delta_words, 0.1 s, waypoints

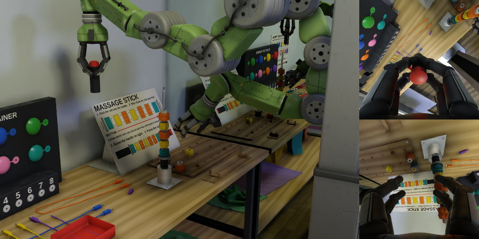R 36 479 1528, -44 78 44, -71 0 -70, 65, tips 18 -40 147, 18 41 147, -18 40 147, -18 -40 147. L -265 237 1351, 0 100 0, 100 0 8, 0, tips 18 7 146, 18 -7 146, -18 -9 145, -18 6 145. Base. Camera 1414, 0 28 96, 100 0 0

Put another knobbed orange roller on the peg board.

R left 27 up 56 near 33 ccw 1 close 1t500500500m500500500r500500500 L left 1 cw 1t499491496i503515492m502513494r502486493 B500500500
